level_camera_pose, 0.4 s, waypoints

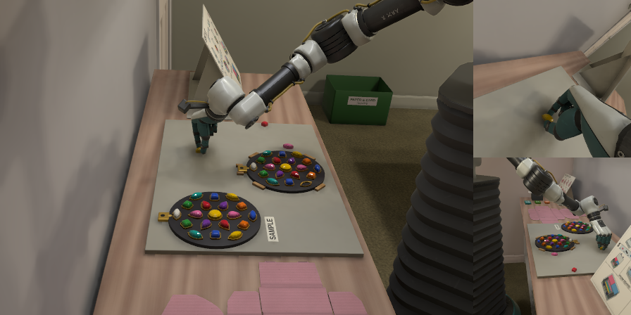R -55 682 1277, 0 100 0, -44 0 90, 3, tips 15 33 124, 16 58 126, 6 44 72, -10 40 64, -22 39 58. Base. Camera 1510, 3 49 87, 100 -6 0
R486671569500600500456500590003t500500500i500500500m500500500r500500500l500500500 B500500500

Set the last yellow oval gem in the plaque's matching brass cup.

R490664567500600500455500589000t501505499i501495499m500500496r500501496l501501497
